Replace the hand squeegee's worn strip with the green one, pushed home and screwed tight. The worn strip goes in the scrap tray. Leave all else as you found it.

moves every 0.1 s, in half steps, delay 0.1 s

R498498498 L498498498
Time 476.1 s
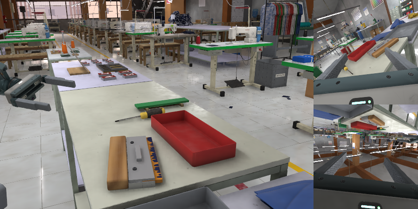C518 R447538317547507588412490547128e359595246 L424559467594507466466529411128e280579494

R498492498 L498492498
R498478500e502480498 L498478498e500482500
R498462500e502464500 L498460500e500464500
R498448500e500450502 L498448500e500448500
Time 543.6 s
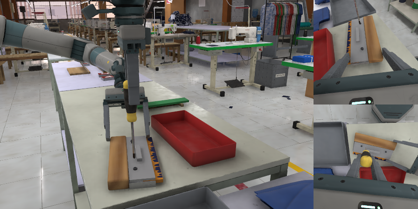C518 R487547407500600500490500599031e448479331 L478588443510564424401500487110e418534561

R499496470500654498500e486496484
R497498478500654500500e490496490
R496504486500652500500e494496494
R494512494500644500500e498498498
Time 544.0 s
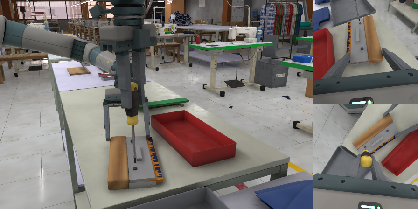C518 R487547401501600500570500572031e445478327 L478588443510564424401500487110e418534561

R494512498500606500500
R494506500500562500500
hold
hold
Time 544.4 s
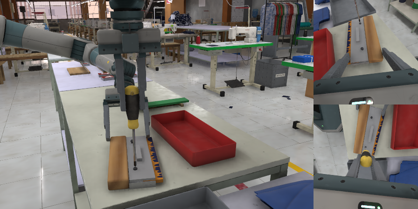C518 R487549400500600500599500515031e444478327 L478588443510564424401500487110e418534561

hold
hold
R498508502
R498516502500492500500
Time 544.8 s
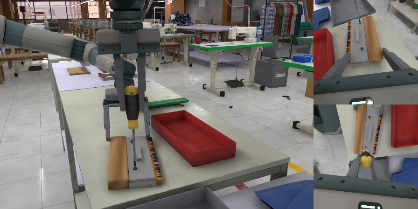C518 R487549400500600500599500511031e444478327 L478588443510564424401500487110e418534561

R500516502500454500500
R500508504500408500500
R502504504500374500500e508510506
R500504504500358500500
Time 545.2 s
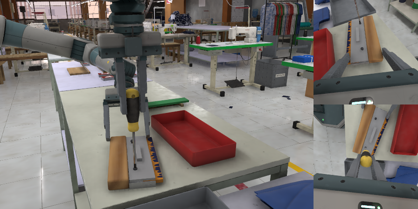C518 R487551401500600500592500539031e445479327 L478588443510564424401500487110e418534561

R500504506500352500500e508506508
R498504506500350500500
R498504506500348500500
R496504506500348500500e508508508
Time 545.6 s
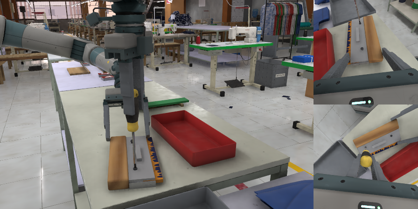C518 R488551401500600500544500590031e445480327 L478588443510564424401500487110e418534560

R496504506500348500500
R494504506500350500500
R494504504500350500500e506506506
R494504504500350500500
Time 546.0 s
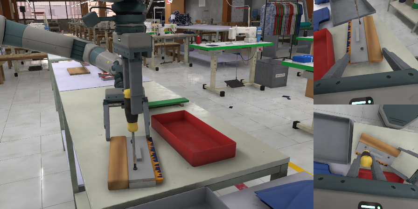C518 R487551402500600500452500588031e446482328 L478588443510564424401500487110e418534560

R492504502500348500500
R492504502500348500500
R492504500500348500500e500510496
R492504498500348500500e500508498
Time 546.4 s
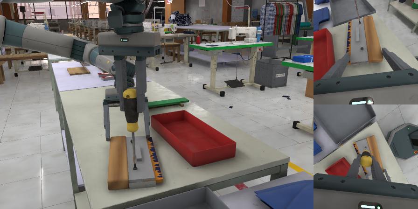C518 R487551403500600500403500523031e446483328 L478588443510564424401500487110e418534560

R492504498500350500500e500508498
R494504498500350500500e500510496
R494504496500350500500
R496504496500348500500
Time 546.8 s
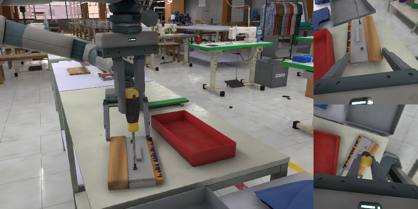C518 R486551402500600500418500443031e446484327 L478588443510564424401500487110e418534560

R496504494500348500500e500510498
R498504494500348500500
R498504494500350500500
R498502496500358500500
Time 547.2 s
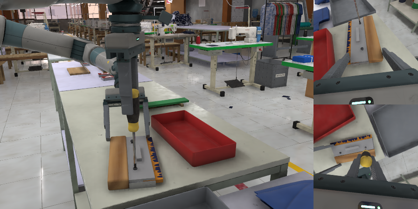C518 R485551401500600500489500401031e446485327 L478588443510564424401500487110e418534560

R498494498
R498486500500466500500e500494500
R496484502500538500500e502486506
R496486504500594500500e502484506
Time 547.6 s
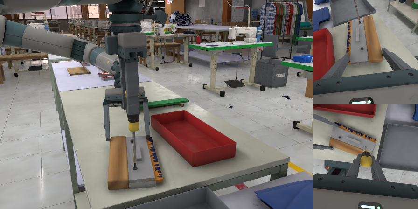C518 R486550401500600500534500406031e446487326 L478588443510564424401500487110e418534561

R496492506500628500500
R498496506500642500500
R498496506500646500500
R498496506500648498500e504490508
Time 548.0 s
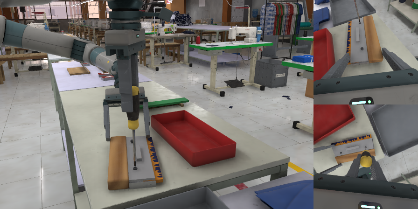C518 R486549402500600500467500406031e446485327 L478588443510564424401500487110e418534561

R500496506500648498500
R500496506500648498500
R502498504500650500500e504488508
R502498504502650500500
